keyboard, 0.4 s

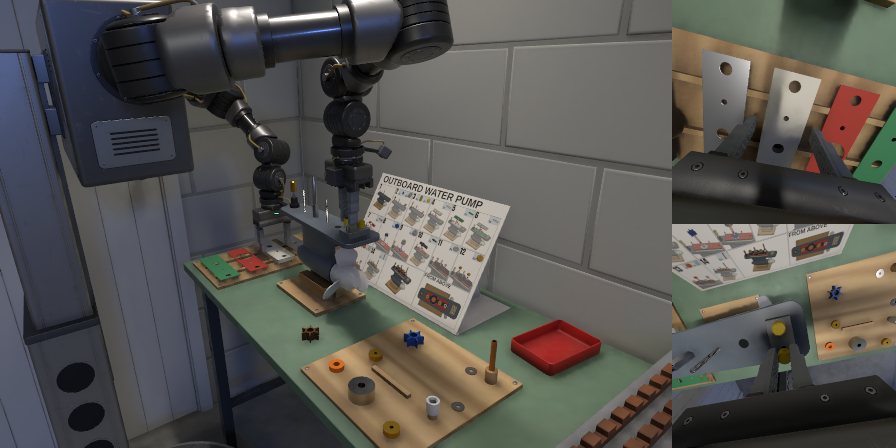R 17 315 925, 0 100 1, 57 0 -82, 17. L -204 520 1291, 0 100 1, -82 0 -57, 74. Base. Camera 560, -1 34 94, 100 3 0

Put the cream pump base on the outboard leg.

R> x8 L> f9
